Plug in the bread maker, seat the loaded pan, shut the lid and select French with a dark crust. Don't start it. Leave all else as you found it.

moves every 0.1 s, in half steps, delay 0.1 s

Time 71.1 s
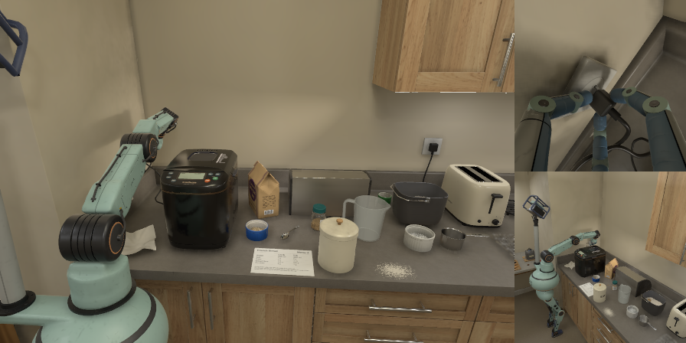C522 R360624605438577515578563497026t500482644i520513647m482510646e397581509

R516502498504494515500t500501500
R522504499506494515500t500499500i494497497m504499498
R526504500506494515500i494499498m503501499
R531500498504496513500t500499501i495501499m503503500
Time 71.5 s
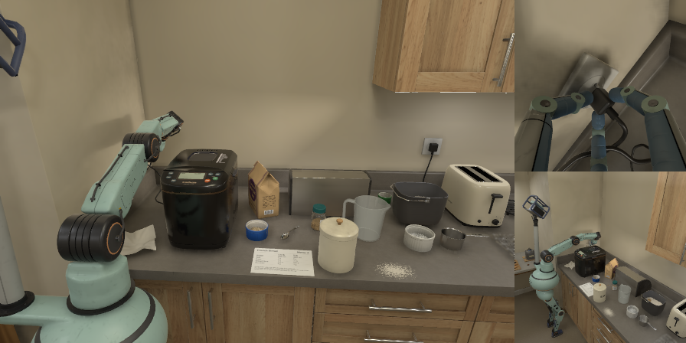C522 R363624605430570515571571503025t500480645i520509646m482507646e401581509

R520502499503498508500t500497502i500502500m499505501
R508500499i502502501
Rm496502501
hold
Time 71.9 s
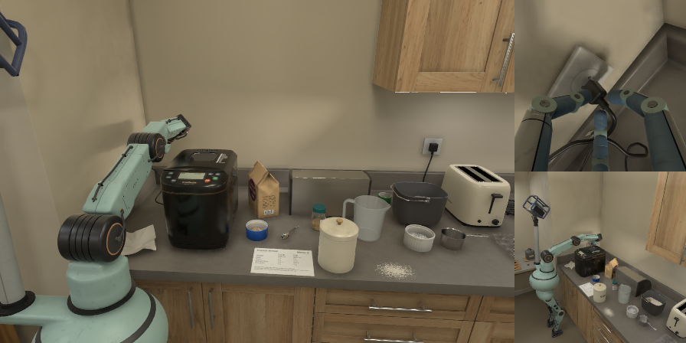C522 R366624605426566515567574505027t500478647i519511646m482511646e403581508

hold
R500500500t500505500i496497500m504497500
R498500500
R496500499t500505500
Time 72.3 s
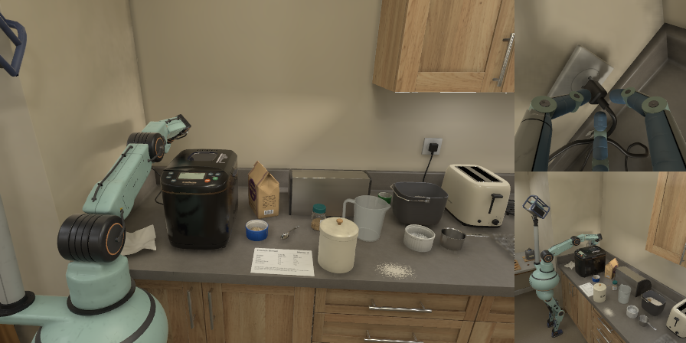C522 R366624605426566515567574505025t500480647i518511647m482511647e403581508

Rt500505500i496497500m504498500
R498500502t500502499i498499499m502499499
R496500501t500505498i494497497m506496497
hold
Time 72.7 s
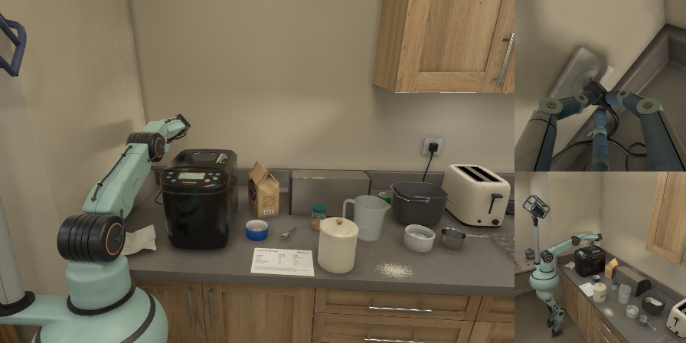C522 R366624605426566515567574505016t500484647i514508646m486508646e403582509

R494500499t500506498i493496497m506497497
R492500501
R488500500
R484502502
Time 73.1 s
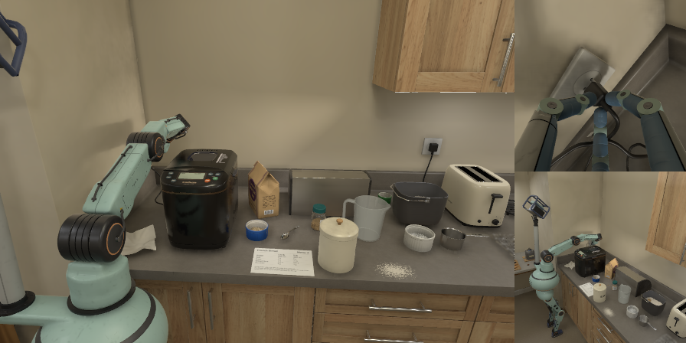C522 R365624605426566515567574505014t500486646i514509646m487508645e403581509

R480502501
R476504501
R473504502
Rm506494498
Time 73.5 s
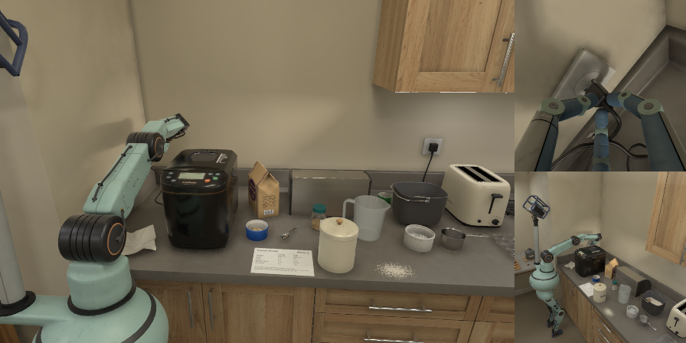C522 R365623605427566516568574505015t500489645i514511647m487511645e402581508

hold
hold
R471506502
R467508502
R463508503
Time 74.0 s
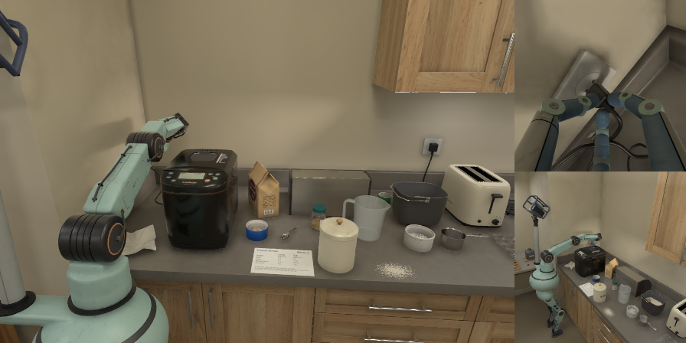C522 R364623605427567516568573505015t500490645i514512647m487512646e401581508

R459508503
R455510504
R453512506
R453512504
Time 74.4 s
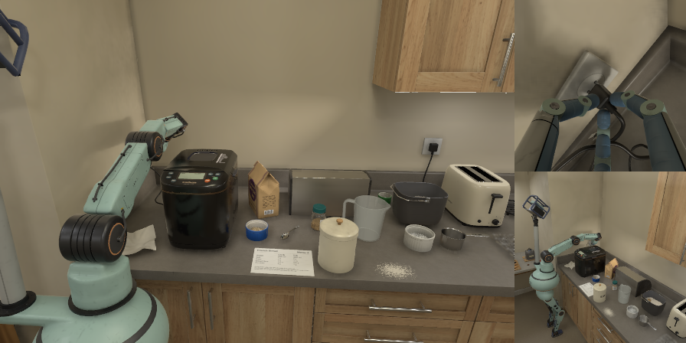C522 R363623605428567516568573505019t500490644i515515647m485514647e401580508

R451514503
R449514503
hold
hold
